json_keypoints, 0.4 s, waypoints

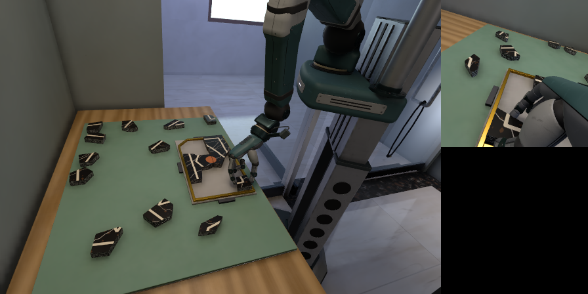R 267 324 44, -22 36 -91, 93 35 -9, 22, tips 16 21 124, 15 70 125, 6 45 63. Base. Camera 261 866 515, 13 -82 -56, -97 -23 11
{"arm": {"points": [294.3, 280.9, 152.6, 247.8, 316.6, 45.8, 287.1, 331.3, 41.9], "thumb": [16.2, 20.7, 124.2], "index": [15.5, 70.2, 125.3], "middle": [6.2, 45.2, 62.6]}, "base": [0.0, 0.0, 0.000]}

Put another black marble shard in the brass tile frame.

{"arm": {"points": [293.7, 281.5, 151.1, 246.5, 317.0, 44.4, 287.0, 332.2, 40.4], "thumb": [16.5, 18.6, 124.3], "index": [15.4, 72.7, 125.6], "middle": [6.3, 45.3, 62.6]}}
